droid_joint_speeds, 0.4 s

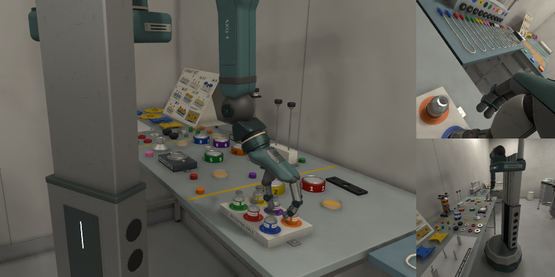R joints 102 79 98 -34 0, -33 -502 84, 1 0 -100, -22 -98 0, 27, tips 15 26 124, 24 67 125, 6 68 126. Torso joints 980. Base. Camera -742 -731 444, 83 48 -27, 51 -86 1

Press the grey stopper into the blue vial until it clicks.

[0.00, 0.14, -0.16, 0.03, -0.01, 0.72, 0.000, 0.000, 0.000, 0.000, 0.000, 0.000, 0.000, 0.000, 0.000, -0.001, 0.000, 0.000, 0.000]
